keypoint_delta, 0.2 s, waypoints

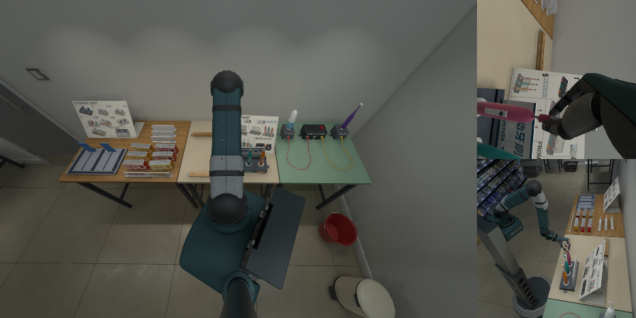R -17 816 600, 47 78 40, -63 -2 77, 2, tips 17 34 125, 16 58 126, 6 44 67. Base. Head -64 57. Camera 1055, 0 84 54, 100 0 0

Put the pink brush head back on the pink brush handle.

R500505500497500504503500497t500504499i500496499m500500500 B500500500
